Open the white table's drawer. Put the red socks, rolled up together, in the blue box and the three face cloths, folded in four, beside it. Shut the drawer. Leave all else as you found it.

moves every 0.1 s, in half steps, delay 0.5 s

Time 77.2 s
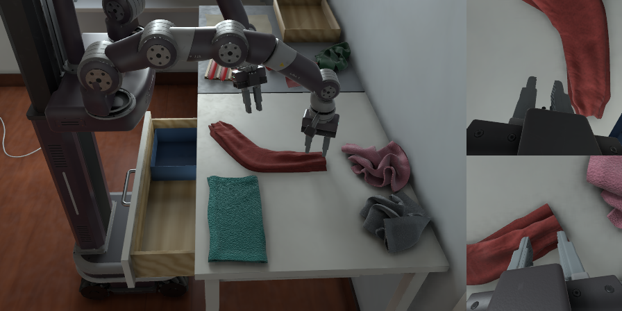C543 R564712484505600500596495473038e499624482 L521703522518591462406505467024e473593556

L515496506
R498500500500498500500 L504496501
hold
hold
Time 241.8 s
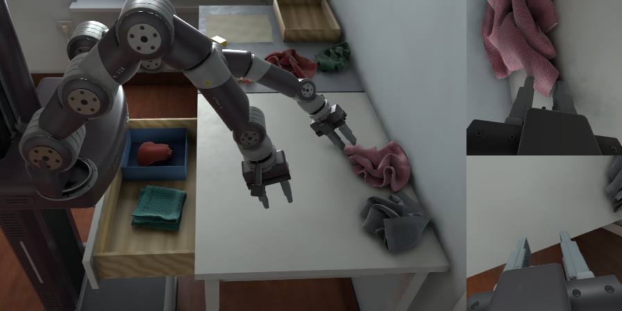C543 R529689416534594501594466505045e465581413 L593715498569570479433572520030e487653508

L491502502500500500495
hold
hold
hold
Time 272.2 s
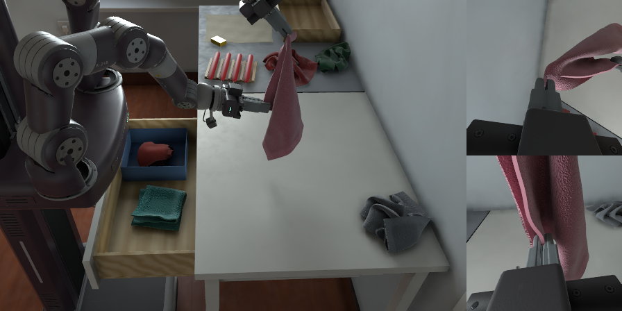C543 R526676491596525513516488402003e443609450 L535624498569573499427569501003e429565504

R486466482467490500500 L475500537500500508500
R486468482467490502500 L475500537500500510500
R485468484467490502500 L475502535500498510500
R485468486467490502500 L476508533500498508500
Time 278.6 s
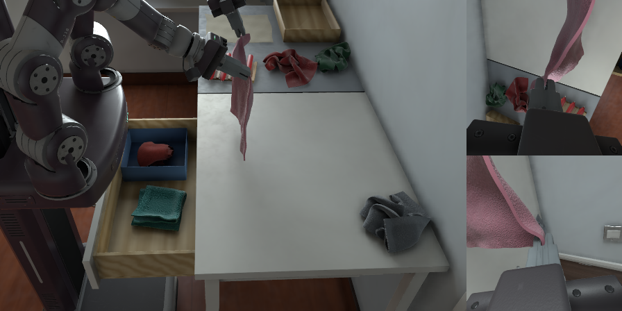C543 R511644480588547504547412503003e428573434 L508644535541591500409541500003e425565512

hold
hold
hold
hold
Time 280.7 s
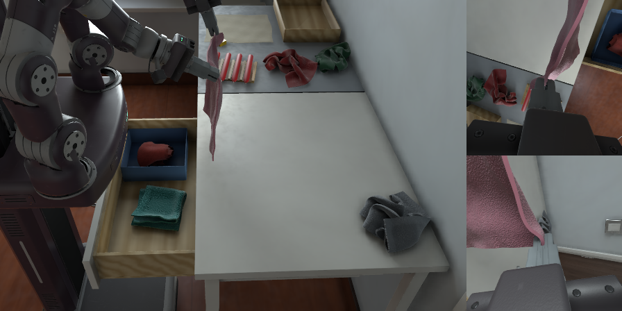C543 R491645478588547505547412503003e420569431 L488645536531595501405531496003e413563508

R498510500500500502500 L497510497
R499502498 L499502498
hold
hold
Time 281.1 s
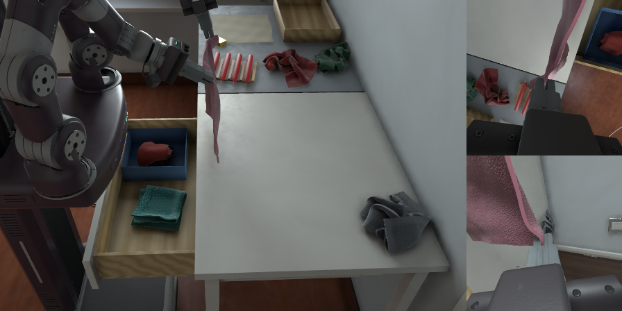C543 R488648478588547505547412502003e420570432 L485648536526597501404526495003e414563509

hold
hold
hold
R500498498
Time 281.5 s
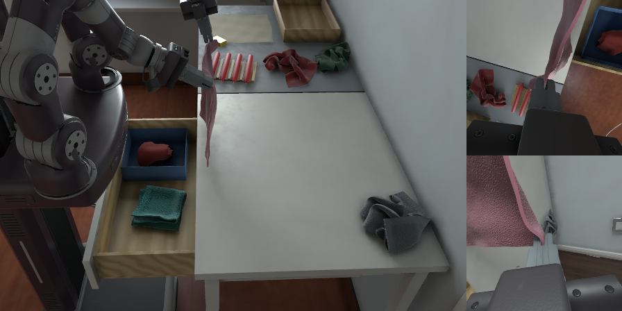C543 R488651478587548504548412502003e420571433 L485650536524597501403524495003e415564509

hold
hold
hold
hold
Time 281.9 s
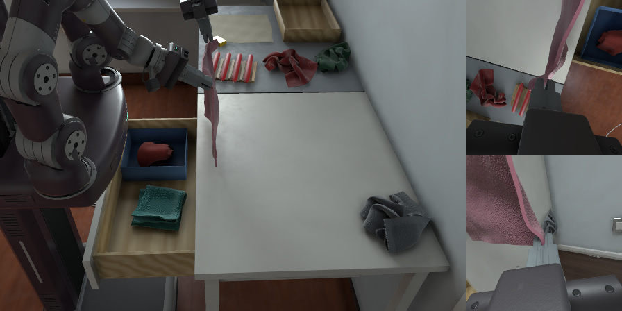C543 R488651478587548504548412502003e420571433 L485650536524597501403524495003e415564509

hold
hold
hold
hold
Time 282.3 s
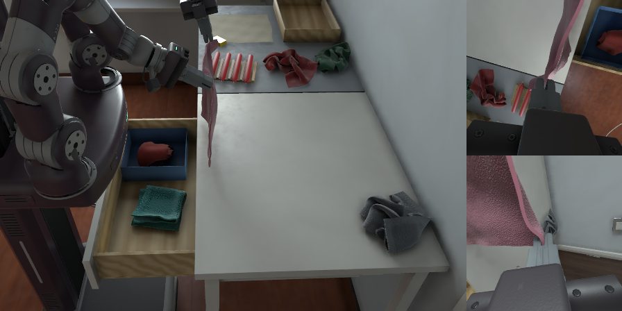C543 R488651478587548504548412502003e420571433 L485650536524597501403524495003e415564509

R506506499 L506506499
R515514499500498502500 L515514499
R525520500499498504500 L525522500
R531526501499500506500 L531526499
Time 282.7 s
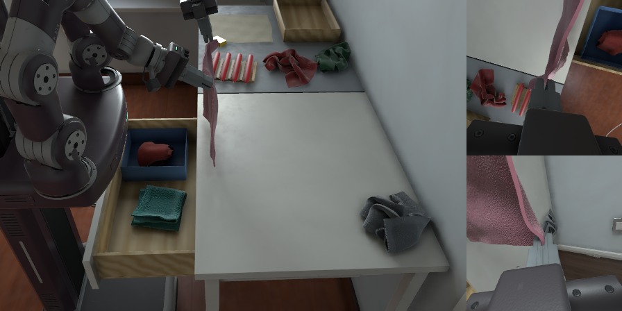C543 R488651478587548504548412502003e420571433 L485650536524597501403524495003e415564509

R533532500499500506500 L533532500
R535532500501498506500 L535534500
R535532500501498506500 L537534500500500498500
R535534500499500504500 L537534500501500496500
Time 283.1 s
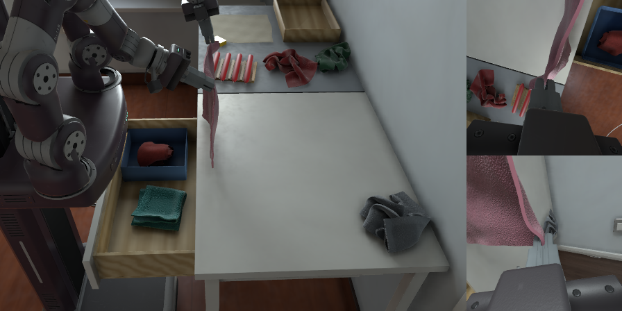C543 R489653478587549505549413502003e422571434 L486652536524597501403524495003e417564510

R537534500499500504500 L535534500
R537534500 L535534500501500496500
R537534498501500504500 L537532500499500496500
R535534498501500504500 L537532500499500496500
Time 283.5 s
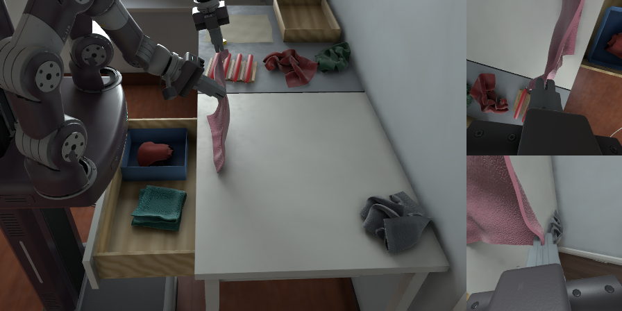C543 R497659479585553505553415503003e427574438 L494659537524597501403524495003e426566513

R535534500499500504500 L535534500501500496500e542518512
R535532500499498504500 L535534500501500496500e541520510
R535532500501498504500 L537532500501500496500e539524509
R535532500501500504500 L535532500501500496500e537526509
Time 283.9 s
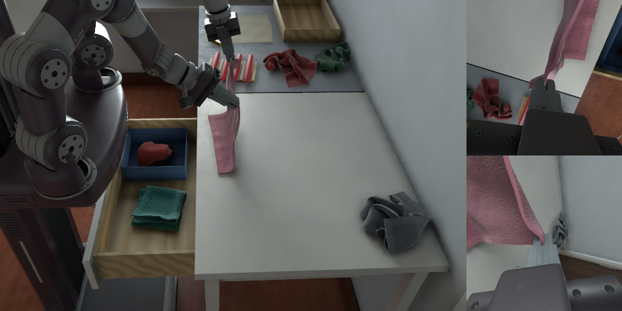C543 R505667479583556504556417504003e434579443 L502667537525597501403525495003e436570516

R533530500 L531530499501500496500e533524508
R529528499500500502500 L529528501501500496500e531524507
R522522501 L523522499e525520506
R516516500500500502500 L518512500e518514504
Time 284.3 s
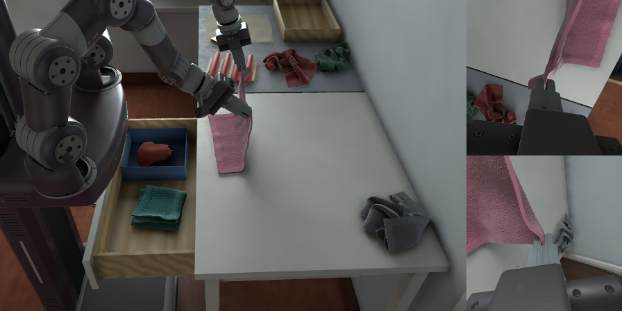C543 R514675480581559504558419504003e442584447 L511675537528596501404528495003e445575519

L508506500500498498500e510508502
L500500498e502502500
L497498497500500498500e500500500
R499498498 Le500500500
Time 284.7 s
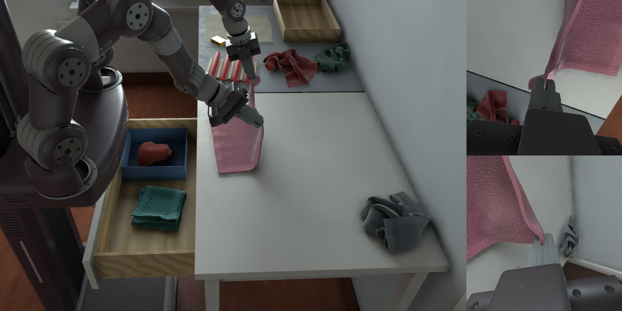C543 R522683480579561504561421504003e449591449 L519683538529596501405530495003e454581521

hold
hold
hold
hold
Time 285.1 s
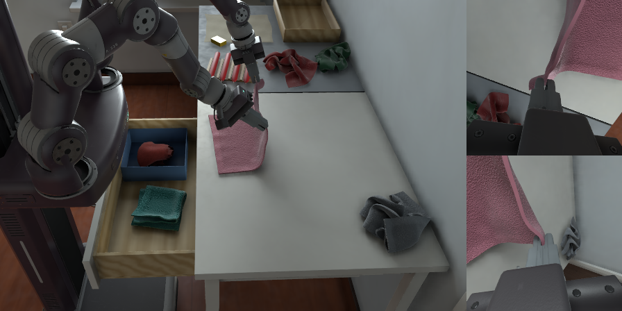C543 R524685480579561504561421504003e450592450 L521685538530595502405530494003e455582521

hold
hold
hold
R497504497501496502500 L491502496500498500500
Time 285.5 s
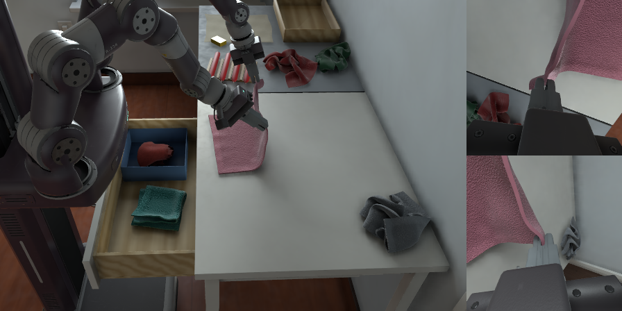C543 R524685480579561504561421504003e450592450 L521685538531595502405531495003e455582521

R495510495501494502500 L481506493500494502500
R492514492500492502500 L473510494500492502500
R488518491500490502500 L467516492500490502500
R483522492501490502500 L461518491500490502500
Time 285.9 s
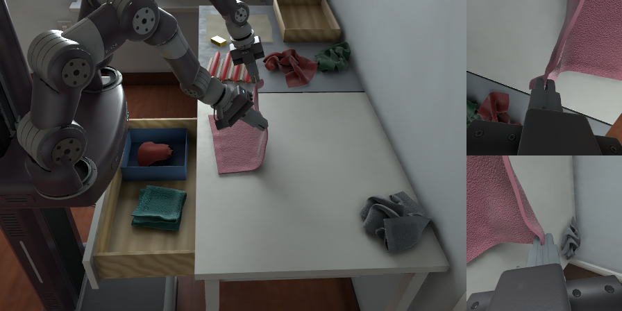C543 R524685480579561504561421504003e450592450 L521685538531595502405531495003e455582521

R477522493501492502500 L459520490501492502500
R469522491500496502500 L459520492501496504500
R461522491500498502500 L457520492
R456522494 L459520492499500504500
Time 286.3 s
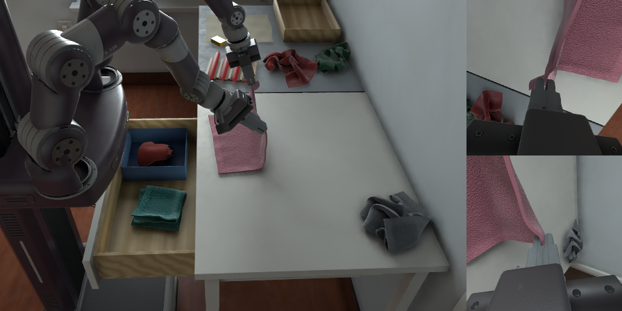C543 R523688479577563509562422507003e451593448 L516688537530595503405530489003e454582521

R454522493499500504500 L459522492499500506500
R459524492499500506500 L461524493499500506500
R461528493499500506500 L461526493499498504500
R463530493499500504500 L463528493501500504500
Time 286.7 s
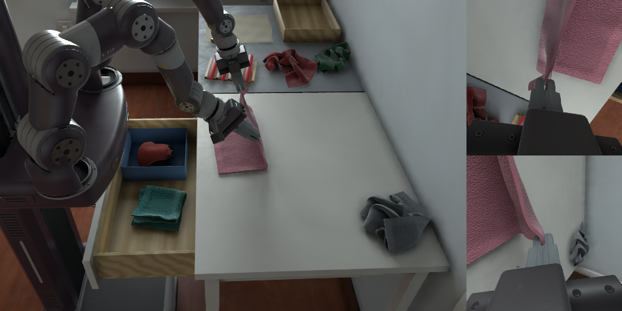C543 R517694478576564512563423509003e449595448 L507693535527596504405528486003e452581520

R464532494499500506500 L463530493501500506500
R466532494499500506500 L464532494499500506500
R467534492499500506500 L466534494499500504500
R469534493501500504500 L468534495
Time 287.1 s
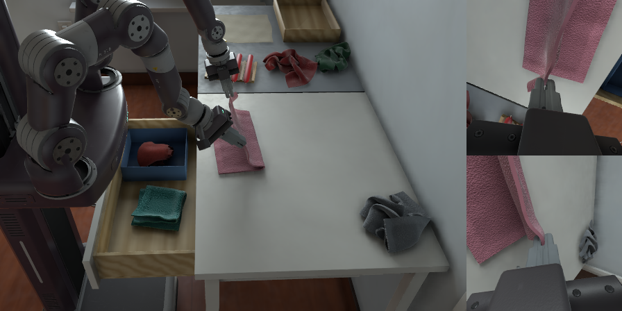C543 R508698477575566512565425510003e447596449 L500698534524597503404524486003e452582521

R470534495501500504500 L470532495500500502500
R474534496499500506500 L473532494
R478532497 L477532495500500502500
R482528496e495524505 L482526496e500516500
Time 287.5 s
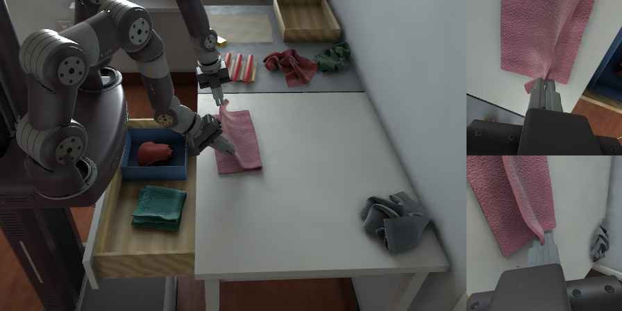C543 R501706476572568511568427510003e446600452 L492705533521598503403521485003e452585522

R488518497 L488518497
R495508497
L497500497
hold
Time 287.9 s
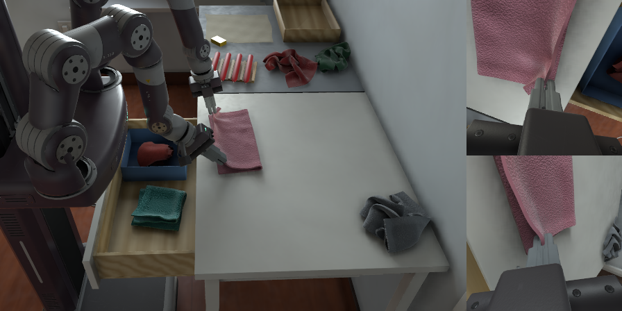C543 R495714475570571511570429510003e445604455 L486713532519598503403519485003e451591522

hold
hold
hold
hold
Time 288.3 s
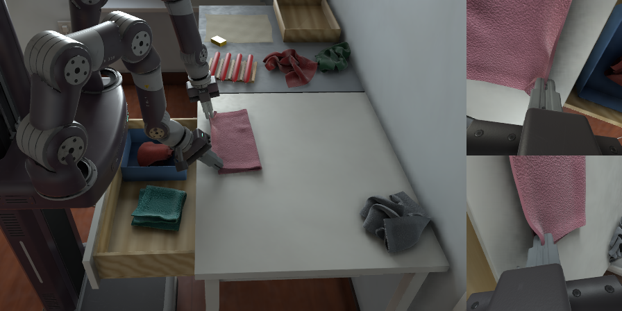C543 R494717474570571511570429510003e445608456 L485716532519598502403519485003e450595522

R494498499500500500510 L492500498500500500506
R488496497500500500515 L488500497502500500518
R485492494 L484498496
R479494493500500500507 L479498495500500502511
R477490495500500500500 L477494495499500504500
R477486495 L479490495499500506500
R482482496 L484484496499500506500
R485480494500500502505 L490480498501500506504
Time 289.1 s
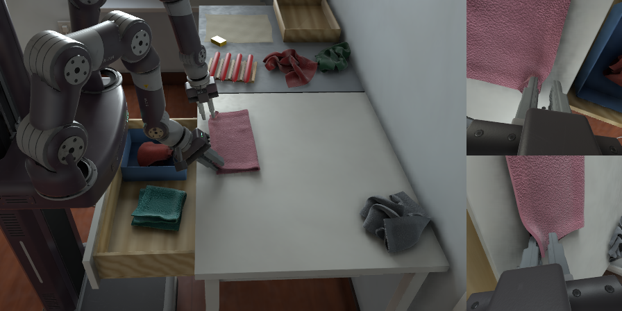C543 R493717475570571511570429510017e444608456 L483717532519598503403519485021e450595522

R486476497 L491476496501500506500
R490476498500500502500 L495472497499500506500
R494476499499500504500 L497470497499500504500
R496474499501500504503 L496472499499500504500
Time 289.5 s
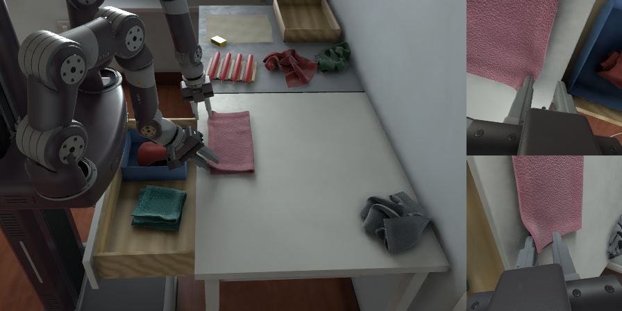C543 R488715474570571511570429511024e441605456 L479716531516599502402516485032e449593522

R497476497501500504500 L498472500499500504500
R499476498499500504500 L499472498500500502503
R498476500499500504500 L500474498500500502500
R498474500499500504503 L500474498
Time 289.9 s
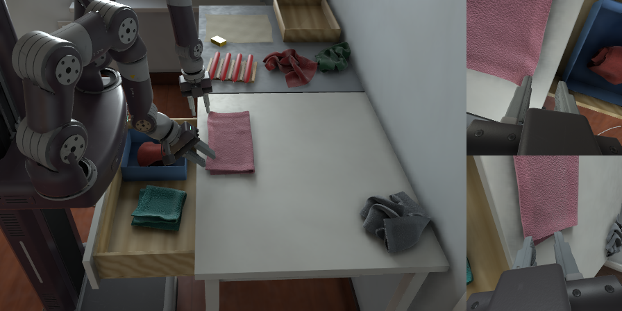C543 R486710473569572511571430511029e438601455 L477710531512599502402512485036e453587523

R499476498499500504500 L500474498501500502500
R499480498499500504500 L500476498
R500482498 L500480500500500502500
R500486498500500502500 L500484500
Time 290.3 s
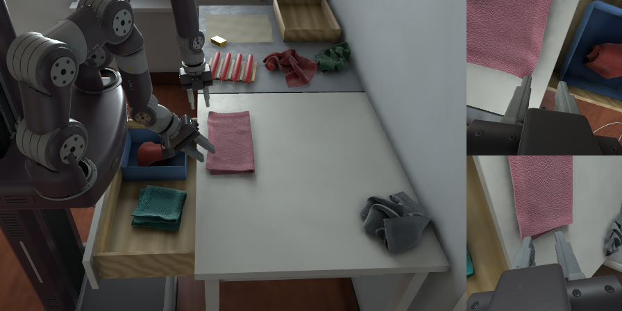C543 R485705473566574511573433511032e437595452 L477705531509600501402509485039e454580523

hold
hold
hold
R512498509504500501500
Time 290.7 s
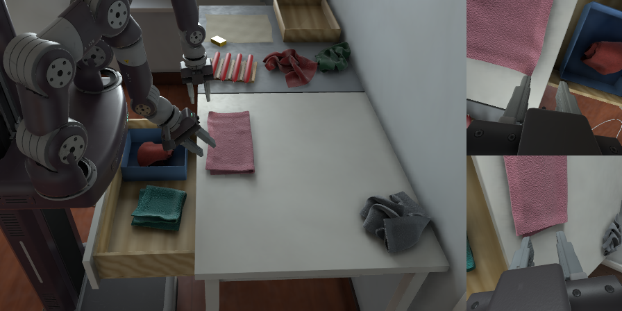C543 R485700473564576510575435512035e436590449 L477699531508600502401508485039e451576522

R528496519508500502503
R545496525509498504500
R557494528511498505500
R568494524511498505500
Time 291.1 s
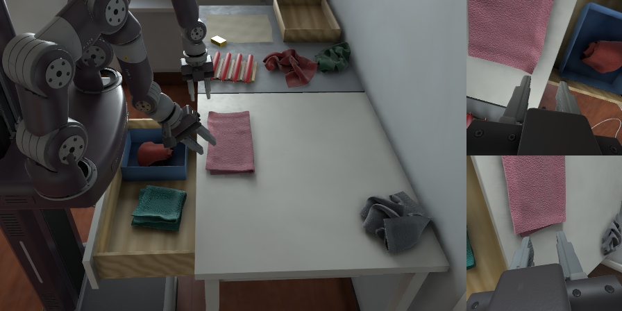C543 R485698473563577510576436512035e436588448 L478697531507600501401507485039e450575522

R576492518511498505500
R580490511509498504500
R579490504510500502500
R579490494508500502500
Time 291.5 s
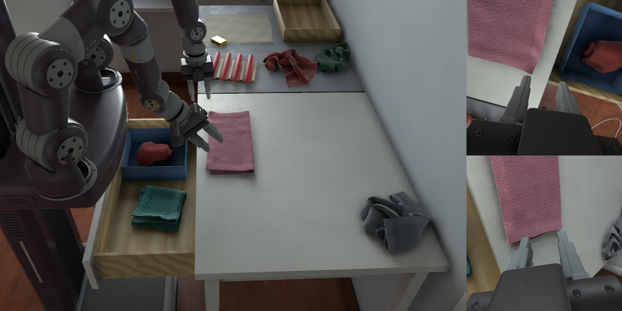C543 R491698477562577514577437509038e440589448 L478698531507600501401507485039e450575522

R579490486506500501503
R579492478
R577492471502500500500
R573494462
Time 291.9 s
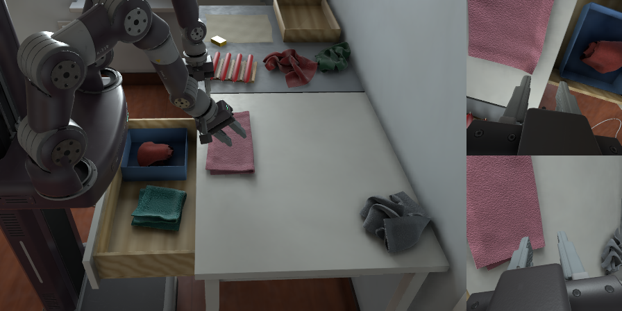C543 R508697481558579520580440506038e449591446 L478698531507600501401507485039e450575522

R570494455500500500500
R565494450498502501500
R562496445496502501500
R559498440496502499500
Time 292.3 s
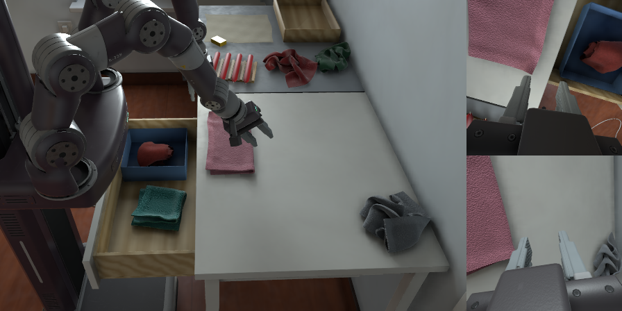C543 R526696479557579523581441503041e458595442 L478698531507600501401507485039e450575522

R555496439496504499503
R542496444494504499500
R529498453494502501500e532496485 Le500500500
R525500456496504501500
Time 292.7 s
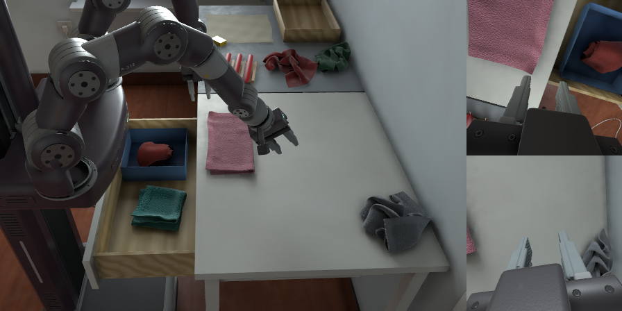C543 R541695470556580523582442503041e467597437 L478697531507600501401507485039e450575522

R526502449494504501500
R534498434492504500500
R536496424492506500500
R535498420492508500500
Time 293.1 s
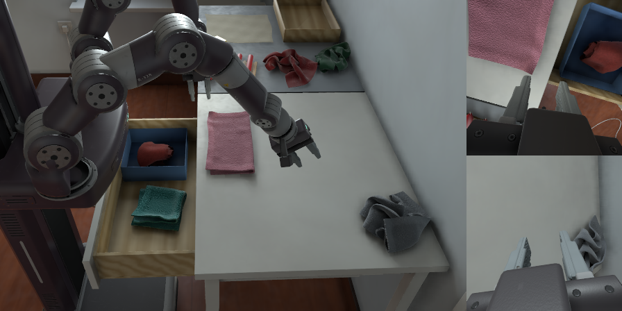C543 R554695458556581519582443504044e475598431 L478698531507600501401507485039e450575522

R531498421491506502500
R526498426491506502500
R519498435492506500500
R514498450494504501500
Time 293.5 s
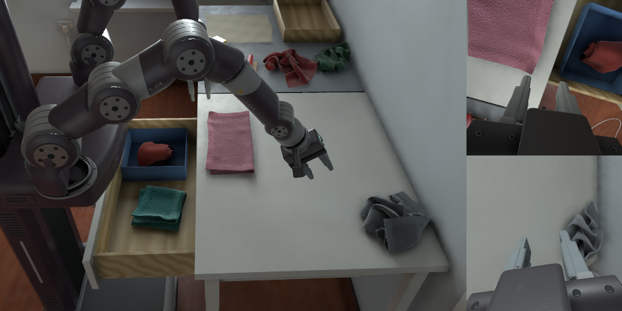C543 R560696447555582515583444505044e480600426 L478698531507600501401507485039e450575522

R508496467496502499500
hold
R499498498
hold
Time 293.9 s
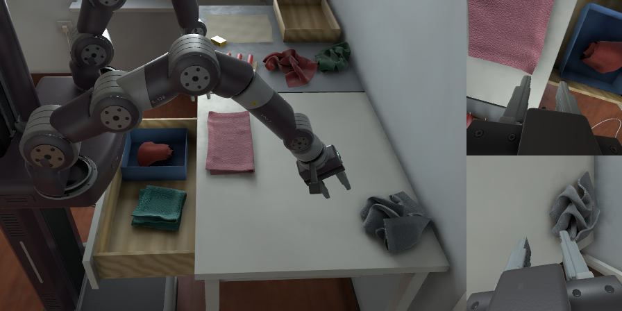C543 R568696428554584506584446504044e483604418 L478697531507600501401507485039e450575522

hold
hold
hold
hold
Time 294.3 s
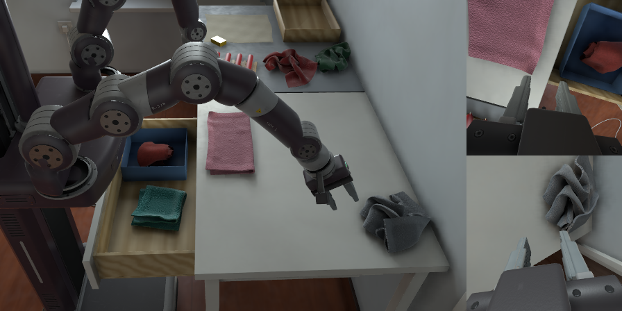C543 R570696423554584503584446504044e484604416 L478697531507600501401507485039e450575522

hold
R500500498503504497500
R503502495504508491494
R506504493505510489500
R508504494507510489500
R512502493506508491500
R514502493506508491500e499520498 Le504500501
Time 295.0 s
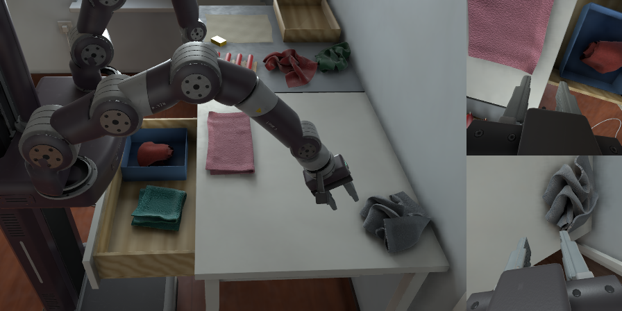C543 R570696423555583503583445503044e484604416 L478698531507600501401507485039e450575522

R510506492507510487496e486536497 Le502504500
R512508491508514483500
R515510487511518480495e457586498 Le504500501
R521518489511522478500e447620500 Le506500501
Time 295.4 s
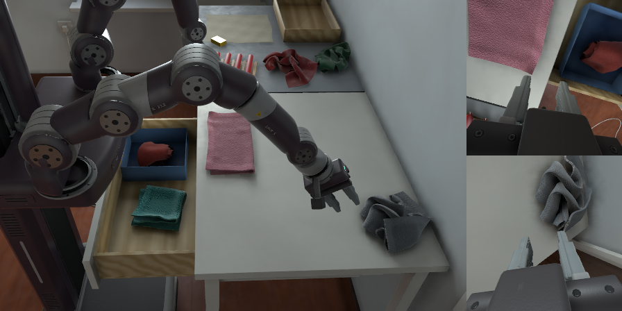C543 R572697422561579503579439496038e484605416 L478698531507600501401507485039e450575522

R522522485512524474496e443636499 Le506500501
R523518483514524475500e455626498 Le506500501
R523516483513520478500e478596499 Le506500501
R515512487508514485500e496554501
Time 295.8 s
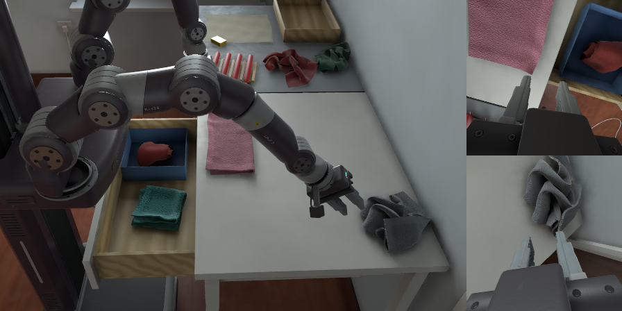C543 R576699420568573504572433485029e483610415 L478697531507600501401507485039e450575522

R507504496502506492500e504516501
hold
R498496500500500498500e504496501
Re506490499 Le499502498
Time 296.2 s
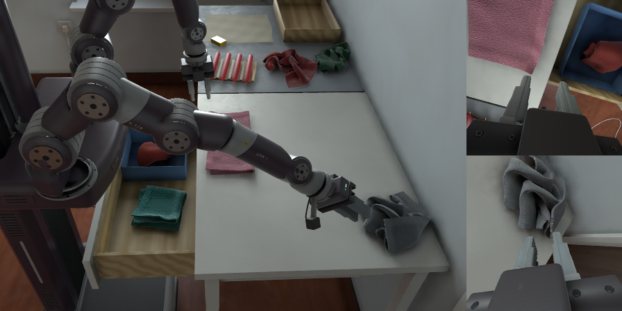C543 R582703417581559498555424466025e473638415 L478697531507600501401507485039e451575522

Re508488500
R498498500e506490499
R500494500500500498500e506492501
Re510488500 Le499502498
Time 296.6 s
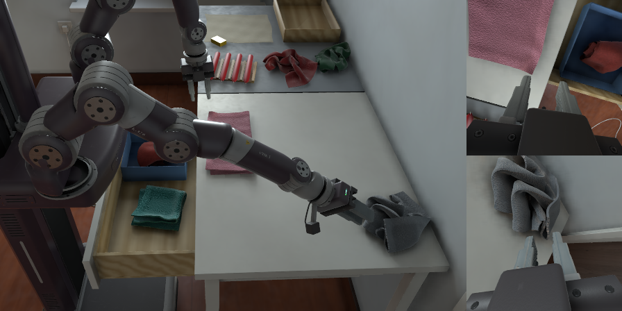C543 R583704417582557497552423464025e473640415 L478698531507600501401507485039e451575522

Re510486500
R498496500500500498496e512482501 Le500500498
R509502496504506493500
R525514491510514484500
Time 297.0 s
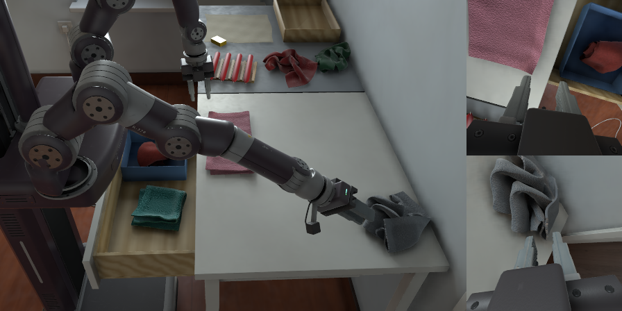C543 R583704417582557497552423464025e474637415 L478697531507600501401507485039e451575522

R529518488512516482500
R523512491510512486500
R512506494506508491500
R503500497
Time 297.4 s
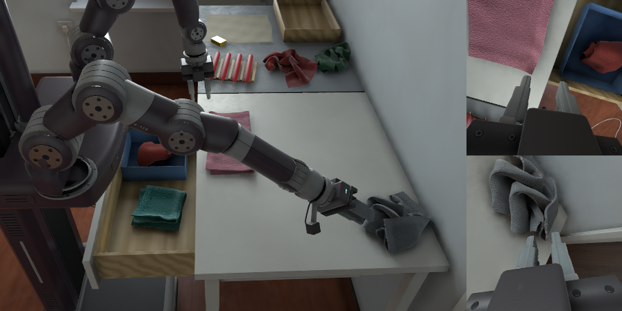C543 R583704417583556496551422463021e476634415 L478697531507600501401507485039e451575522

R500496498500500498500
R498498500
hold
hold
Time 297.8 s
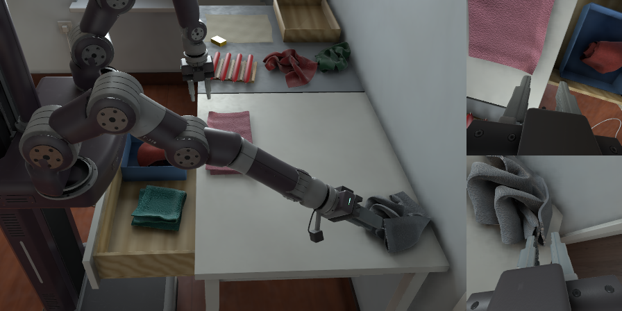C543 R589708415587548492539421453021e478645415 L478698531507600501401507485039e451575522

R502496500
R509496504
R515498508
R519502507
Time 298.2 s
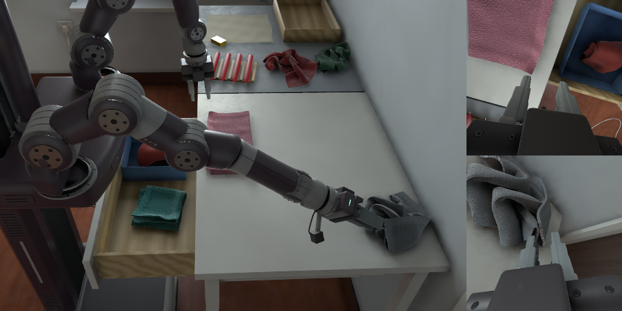C543 R589708415588547492538421452021e478647415 L478698531507600501401507485039e451575522

R520504503
R516504500
R515506497
R513506497
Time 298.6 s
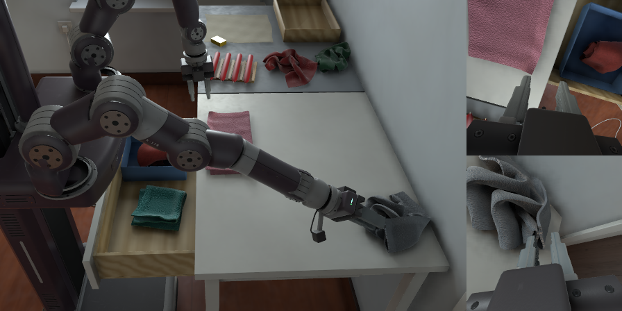C543 R592708416588547492538421452021e480647416 L478697531507600501401507485039e451575522

R509504498
hold
hold
hold
